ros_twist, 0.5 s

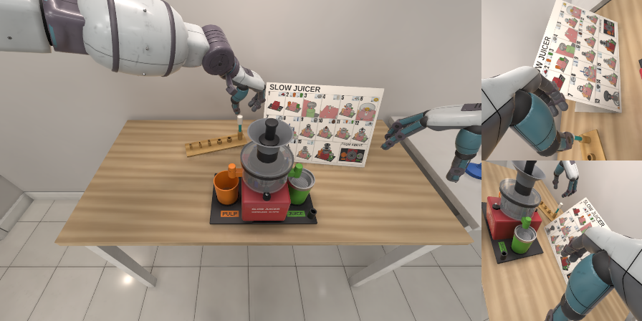R 543 -433 275, -1 0 -100, 76 65 0, 119, tips 22 -14 152, 34 129 153, 9 130 154. L 824 -17 230, 24 13 -96, -50 87 0, 41, tips 22 -28 153, 34 -88 154, 9 -89 154. Base. Head 0 48. Camera 203 0 641, 67 0 -74, 0 -100 0

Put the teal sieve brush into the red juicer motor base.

right_twist: {linear: {x: 0.000, y: 0.000, z: 0.000}, angular: {x: 0.00, y: 0.00, z: 0.00}}
right_gripper: {position: 0.119}
right_thumb: {thumb_x: 0.000, thumb_y: 0.000, thumb_z: 0.000}
right_index: {index_x: 0.000, index_y: 0.000, index_z: 0.000}
right_middle: {middle_x: 0.000, middle_y: 0.000, middle_z: 0.000}
left_twist: {linear: {x: 0.141, y: 0.035, z: -0.096}, angular: {x: 0.11, y: -0.14, z: 0.00}}
left_gripper: {position: 0.041}
left_thumb: {thumb_x: 0.000, thumb_y: 0.000, thumb_z: 0.000}
left_index: {index_x: 0.000, index_y: 0.000, index_z: 0.000}
left_middle: {middle_x: 0.000, middle_y: 0.000, middle_z: 0.000}
cmd_vel: {linear: {x: 0.000, y: 0.000}, angular: {z: 0.000}}
head: {pan: 0.00, tilt: 0.00}
